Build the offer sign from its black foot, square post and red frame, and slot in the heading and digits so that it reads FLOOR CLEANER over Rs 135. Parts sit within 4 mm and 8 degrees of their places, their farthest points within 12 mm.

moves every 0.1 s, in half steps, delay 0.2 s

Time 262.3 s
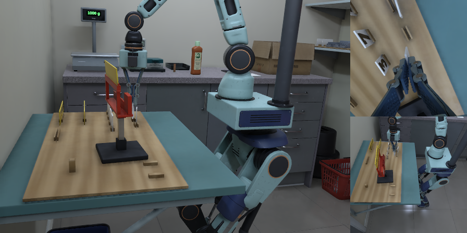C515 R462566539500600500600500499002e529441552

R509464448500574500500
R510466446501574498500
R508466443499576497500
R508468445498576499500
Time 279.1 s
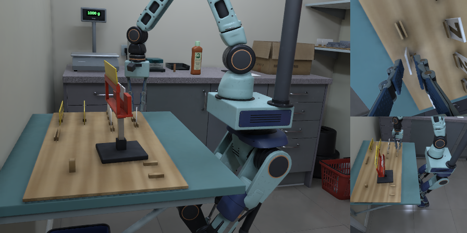C515 R462580569500600500401500489024e519445553

hold
R500500500
hold
hold
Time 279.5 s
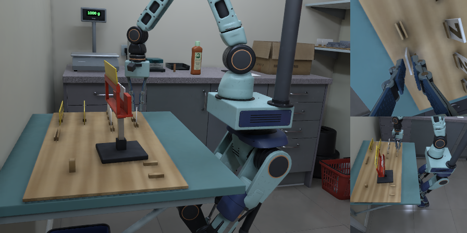C515 R462579569500600500401500489010e519445553

hold
hold
hold
hold
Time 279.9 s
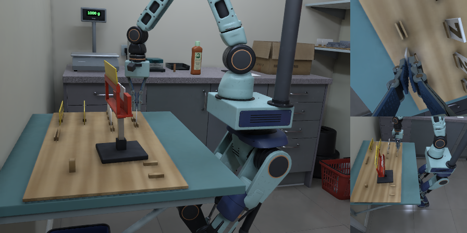C515 R462579569500600500401500489003e519445553

hold
hold
hold
R500476496
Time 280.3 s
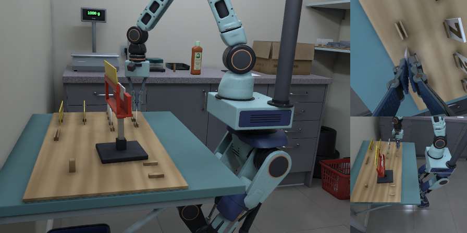C515 R462579569500600500401500489002e519445553

R499450487
R501432458500496500500
R501428428500492500500
R501428406500490500500
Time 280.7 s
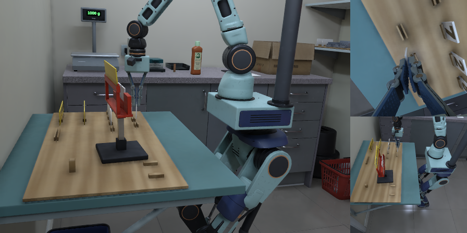C515 R462572567500600500401500489002e523443552

R501432396500488500500
R501438394500488500500
R501438394500488500500
R502438392500488500500
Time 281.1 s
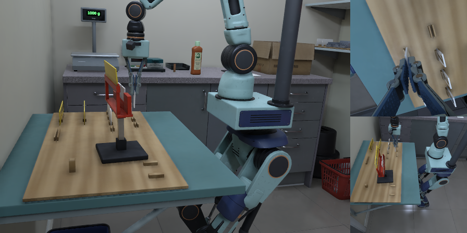C515 R462557546499600501402499481002e535439548

R501438394500488500500
R499440393500488500500
R498440392498488499500
R493446393498490499500
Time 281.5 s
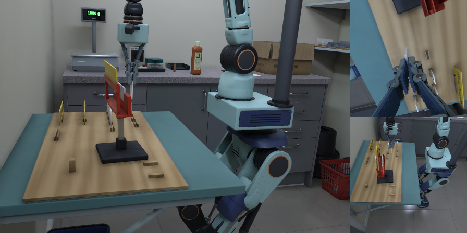C515 R462543522498600502404499472002e541438546

R487454399498490499500
R474478426
R467500458
R477508483
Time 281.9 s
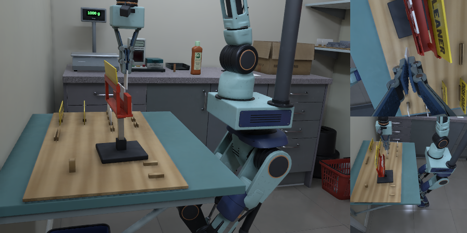C515 R461532500498600501406499465002e537439541

R491504495499500502500
hold
hold
hold
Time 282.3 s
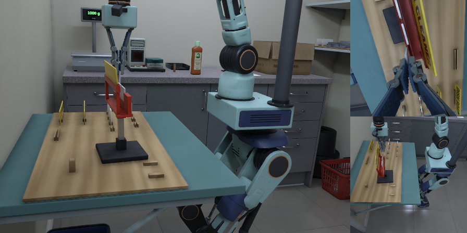C515 R457533496498600501406499465002e532441537

R496504499
R493506497
R493506497501498498500
R496508499
R498510499
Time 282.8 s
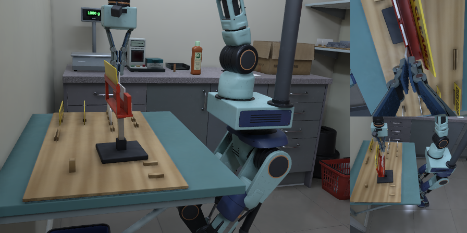C515 R456534496498600501406499465002e531441537

R500512500
R498512499
R498512499
R500512500
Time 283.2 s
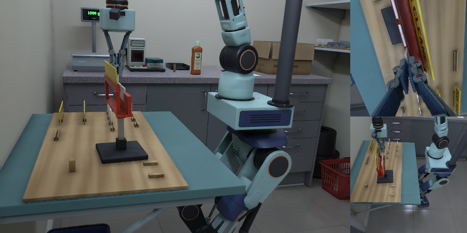C515 R455536496499600501407499464002e530442536

R500510500
R500510500
R504510501499500502500
R507506503497500503500
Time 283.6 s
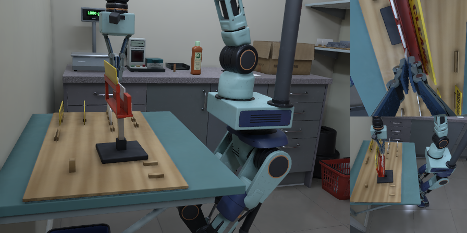C515 R455538496499600501407499464002e529442536

R509502505
R511504506497500501500
R509504505497500501500
R511504506497500501500
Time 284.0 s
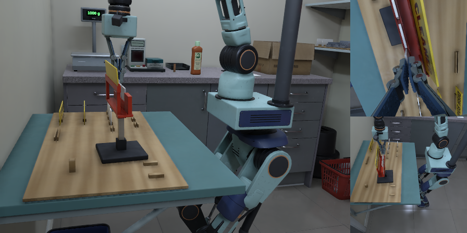C515 R456540496497600500407497464002e531441537

R503504503
R496504499
R491502496
hold
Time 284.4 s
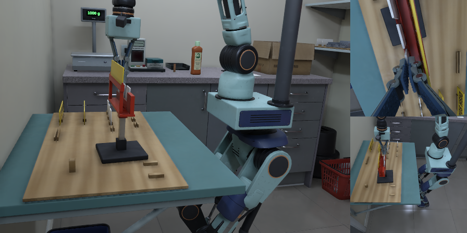C515 R458541497496600498407495464002e533441538

hold
hold
hold
R500500500500500500510
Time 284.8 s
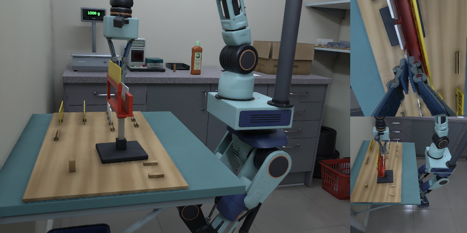C515 R456541497497600498407496464002e532441538

R500500500500500500503
hold
hold
hold
